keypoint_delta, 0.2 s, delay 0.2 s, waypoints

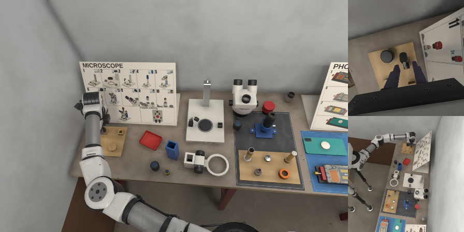R -403 868 487, -20 98 2, 11 0 99, 34. Base. Camera 924, -7 85 52, 100 8 0

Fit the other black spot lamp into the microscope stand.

R500516500501500504499500496 B500500500
